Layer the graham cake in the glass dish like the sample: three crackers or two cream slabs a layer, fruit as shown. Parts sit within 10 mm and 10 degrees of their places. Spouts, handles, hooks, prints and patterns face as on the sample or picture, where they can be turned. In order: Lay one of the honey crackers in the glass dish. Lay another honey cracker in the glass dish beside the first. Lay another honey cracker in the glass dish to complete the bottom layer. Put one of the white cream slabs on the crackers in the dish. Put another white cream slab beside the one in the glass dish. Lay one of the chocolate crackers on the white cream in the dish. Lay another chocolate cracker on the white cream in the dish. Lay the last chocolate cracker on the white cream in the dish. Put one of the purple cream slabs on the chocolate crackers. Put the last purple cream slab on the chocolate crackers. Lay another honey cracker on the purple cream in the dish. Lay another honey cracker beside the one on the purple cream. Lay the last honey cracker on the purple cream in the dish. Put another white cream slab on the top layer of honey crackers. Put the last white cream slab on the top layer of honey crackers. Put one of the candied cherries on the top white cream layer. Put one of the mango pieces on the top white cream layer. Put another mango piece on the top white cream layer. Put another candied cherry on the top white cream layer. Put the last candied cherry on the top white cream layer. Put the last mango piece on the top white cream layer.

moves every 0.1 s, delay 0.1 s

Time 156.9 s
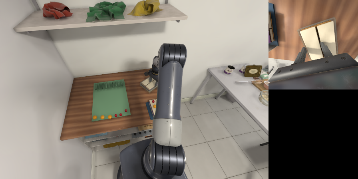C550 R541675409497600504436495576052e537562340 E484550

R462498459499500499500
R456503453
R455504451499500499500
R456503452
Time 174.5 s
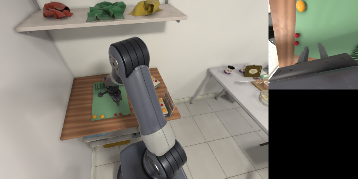C550 R468676358500600500436500576035e498549317 E484550

R458508460
R466509468
R477508478
R489504489
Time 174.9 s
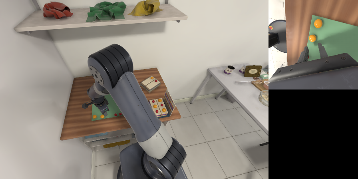C550 R449680340501600501436500576035e485551309 E484550

R497501496
hold
R501499500
hold
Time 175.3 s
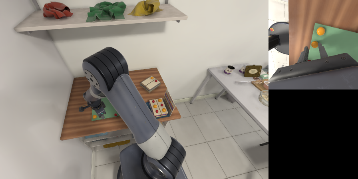C550 R447681338500600500436500576035e485552308 E484550

hold
R502499501
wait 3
R501503502
R500508505
